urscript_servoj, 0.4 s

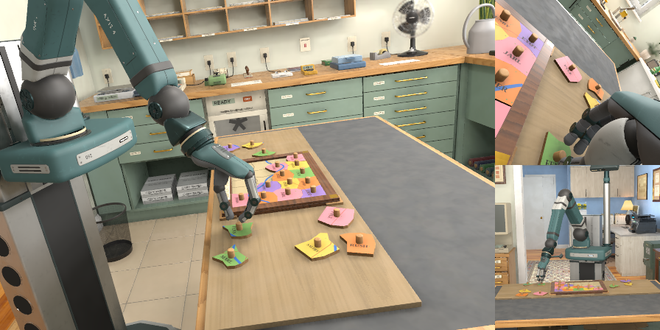R joints 13 29 127 -13 -15, 542 -102 49, 0 -16 -99, 100 -1 0, 13, tips 15 33 125, 24 61 125, 6 61 125. Torso joints 660. Camera 814 -698 377, -35 87 -34, 94 33 -12
servoj([0.2212, 0.5010, 2.2106, -0.2332, -0.2619])
rq_move(219)
set_thumb([0.015, 0.033, 0.125])
set_index([0.024, 0.061, 0.125])
set_middle([0.006, 0.061, 0.125])
set_torso([0.660])

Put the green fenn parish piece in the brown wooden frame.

servoj([0.2215, 0.5275, 2.2081, -0.2579, -0.2628])
rq_move(235)
set_thumb([0.015, 0.038, 0.125])
set_index([0.024, 0.057, 0.125])
set_middle([0.006, 0.057, 0.125])
